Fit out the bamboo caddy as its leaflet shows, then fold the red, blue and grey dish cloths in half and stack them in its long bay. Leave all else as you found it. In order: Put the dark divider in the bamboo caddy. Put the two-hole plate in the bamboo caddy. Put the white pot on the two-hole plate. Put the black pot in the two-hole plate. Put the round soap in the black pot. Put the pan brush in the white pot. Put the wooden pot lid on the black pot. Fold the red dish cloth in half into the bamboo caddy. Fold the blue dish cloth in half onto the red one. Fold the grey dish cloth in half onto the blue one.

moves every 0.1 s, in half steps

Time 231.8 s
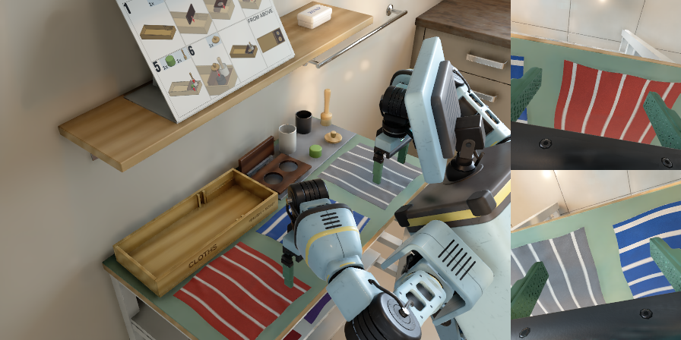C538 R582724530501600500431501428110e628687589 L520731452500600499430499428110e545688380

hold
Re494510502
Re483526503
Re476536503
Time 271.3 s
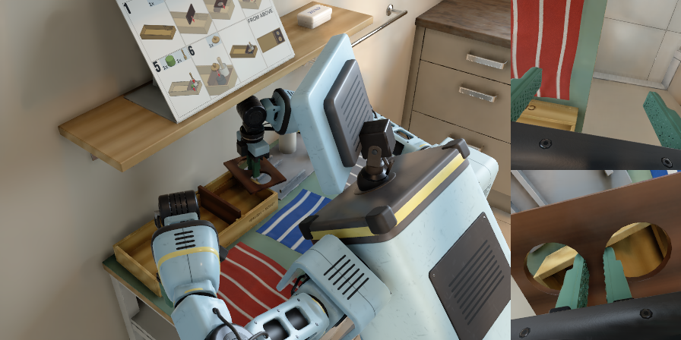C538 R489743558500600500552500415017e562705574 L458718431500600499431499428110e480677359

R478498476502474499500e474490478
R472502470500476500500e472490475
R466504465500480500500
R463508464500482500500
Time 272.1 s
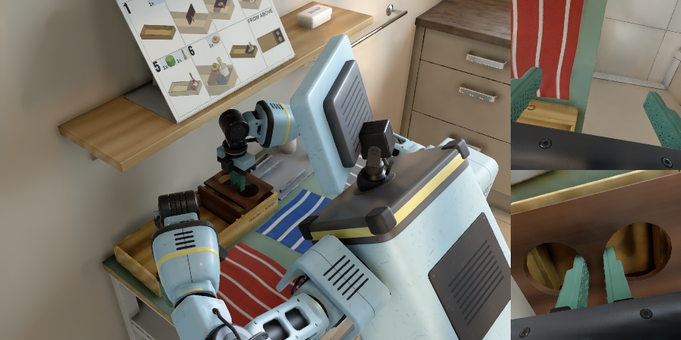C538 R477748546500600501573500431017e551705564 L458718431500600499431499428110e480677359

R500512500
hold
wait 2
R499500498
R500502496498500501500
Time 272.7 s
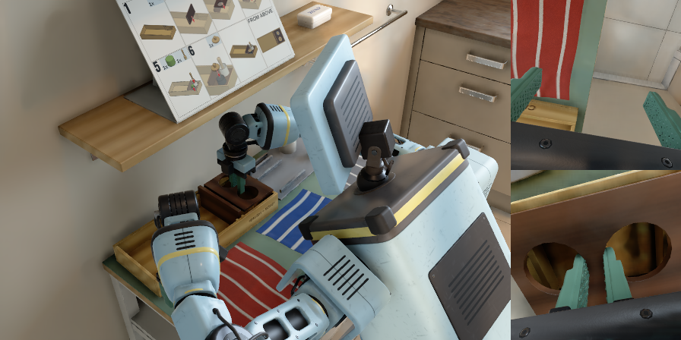C538 R477749546500600501573500431017e551706564 L458718431500600499431499428110e480677359

hold
R500502500
R500504500
R500506500
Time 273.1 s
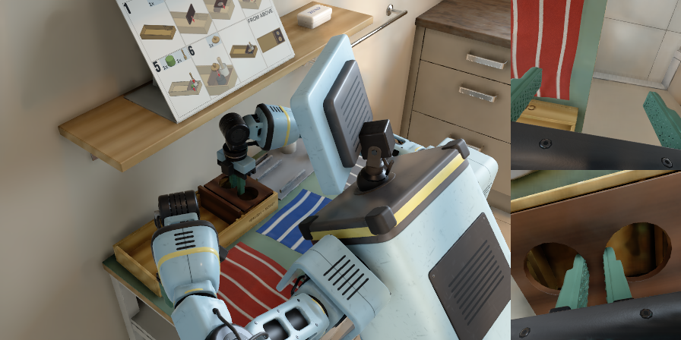C538 R477750546500600500573500431017e552707564 L458718431500600499431499428110e480677359

R500506500
R500506500
R500506500
R500508500
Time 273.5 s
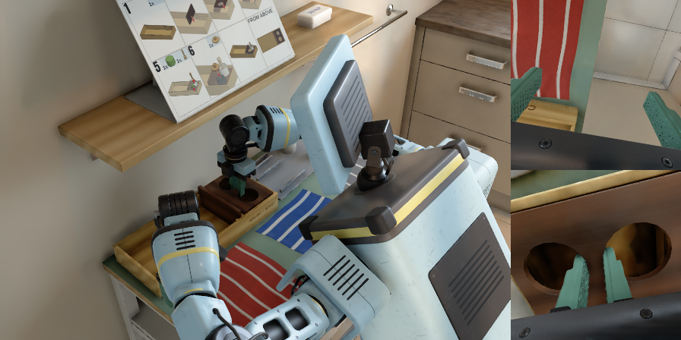C538 R477751546500600500573500431017e552708564 L458718431500600499431499428110e480677359

R500508500
R500506500
R500506500
R500508500
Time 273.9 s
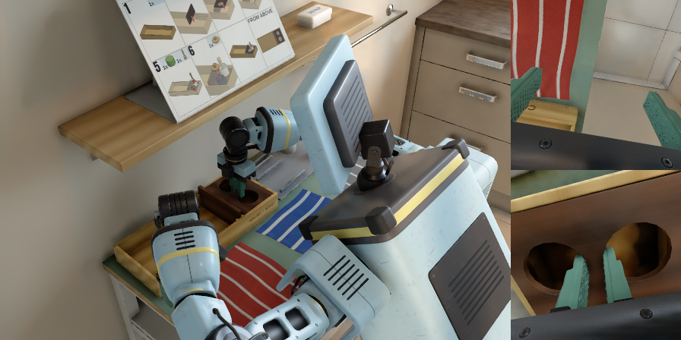C538 R477753546499600500573500431017e552709564 L458718431500600499431499428110e480677359

R500510500
R500510500
R500508500
R500508500
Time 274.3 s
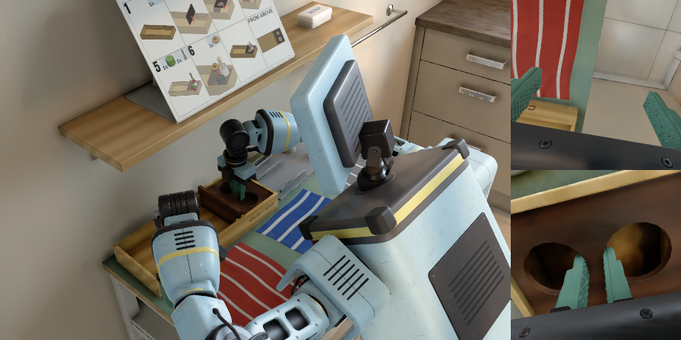C538 R477755546500600500573500431017e552710565 L458718431500600499431499428110e480677359

R500508500
R500508500
R500506500
R500506500
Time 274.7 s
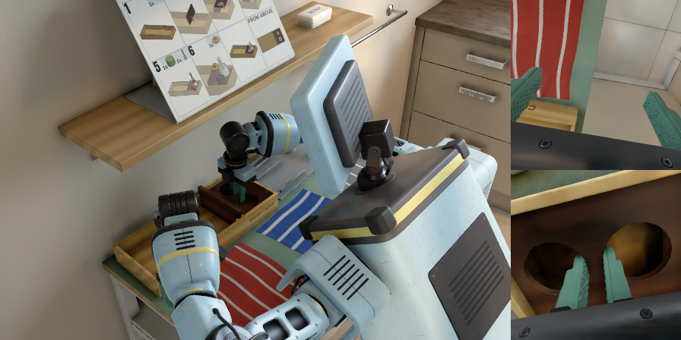C538 R477757546500600500573500431017e552711565 L458718431500600499431499428110e480677359

R500506500
R500508500
R500510500
R500500500500500500500
hold
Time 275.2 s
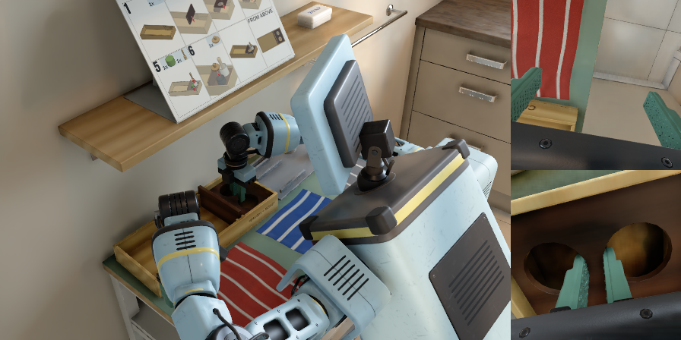C538 R477757546500600500573500431017e552711565 L458718431500600499431499428110e480677359

hold
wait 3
R500500500500500500510
hold
R500500500500500500515
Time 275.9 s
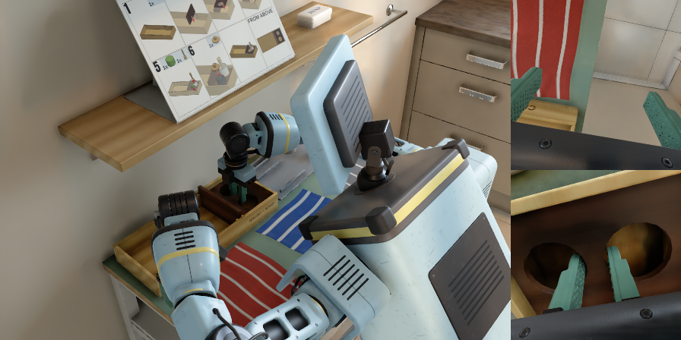C538 R477757546500600500573500431027e552711565 L458718431500600499431499428110e480677359

hold
hold
hold
R500490500
R500476500500502500500
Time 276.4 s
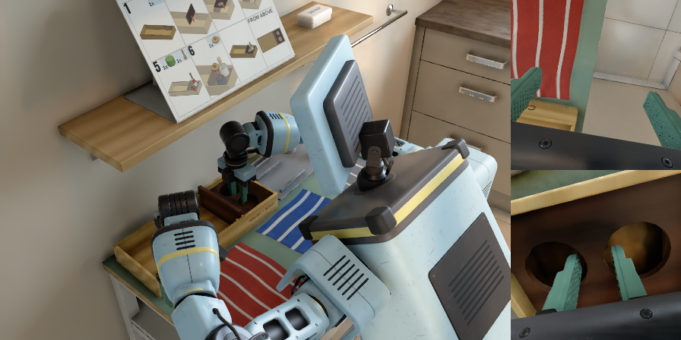C538 R477756546500600500573500431034e552711565 L458718431500600499431499428110e480677359

R501454502500504500500
R504440502500506500500
R509438506500510500500
R516448514498514501506
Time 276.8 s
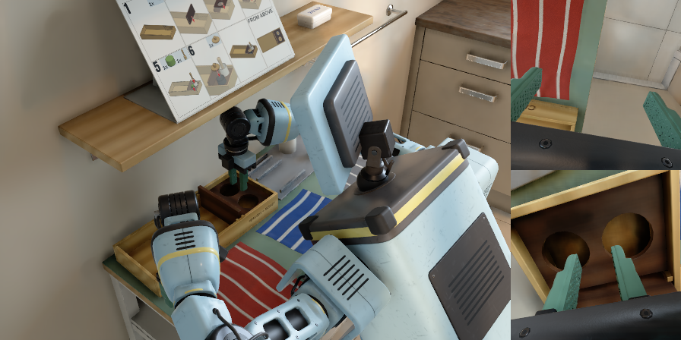C538 R479744547500600500568500427036e552705564 L458718431500600499431499428110e480677359

R524464527499522506500
R531484537497528507504
R535492544495532508500e548500546
R538494545495532508504e556500547
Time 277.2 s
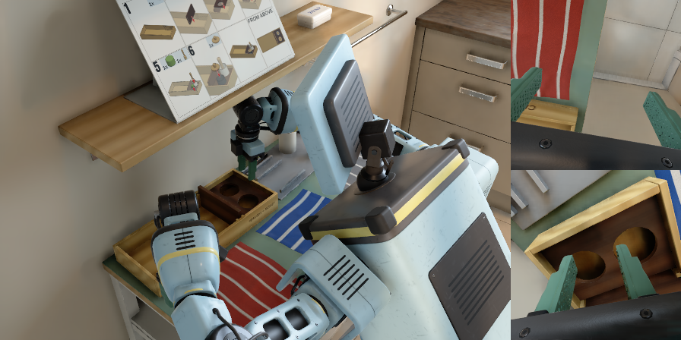C538 R485740555494600498551502414048e560704572 L458718431500600499431499428110e480677359

R538494545496532509500
R537494543496532509504
R537492543495532508500
R538496545495532508505
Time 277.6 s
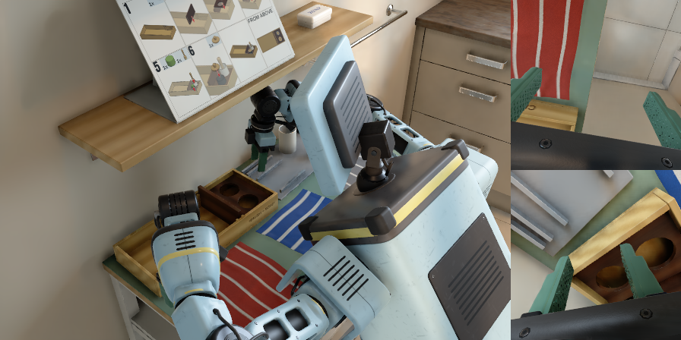C538 R493739564487599498529502404057e571705580 L458718431500600499431499428110e480677359

R536496546496532509500
R534496547496532509504
R534496547498532508500
R534498547498532508504
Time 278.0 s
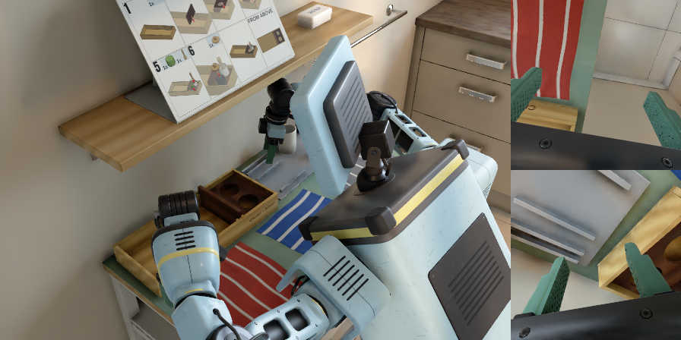C538 R501738574480598501505502400065e583707586 L458718431500600499431499428110e480677359

R534498550500532507500e552502519
R532500551501532509505e553496516
R531500549501532509500e549502514
R532502551501532509504
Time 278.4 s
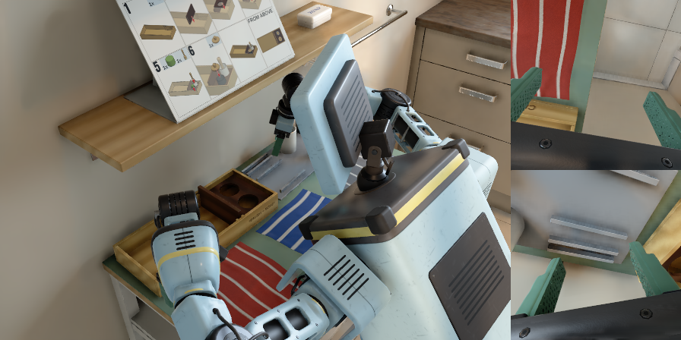C538 R507737583475597506484502401070e594708590 L458718431500600499431499428110e480677359

R531504553503532508500
R529502553504532510504
R530502552504532510500
R533502552504532510505
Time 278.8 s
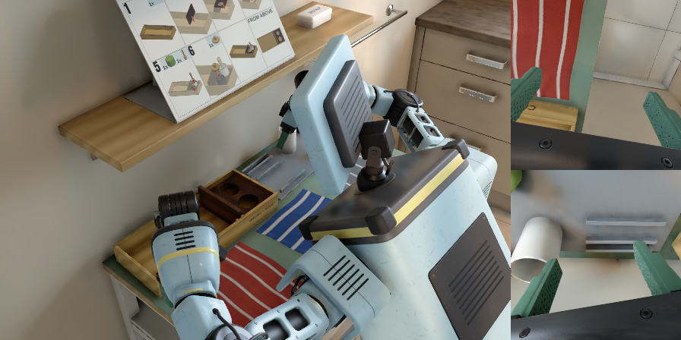C538 R515738596470594516458502409083e603710592 L458718431500600499431499428110e480677359

R531502553504532510500
R531502553504532510504
R529502550503532508500e534498502
R527502547503530508500
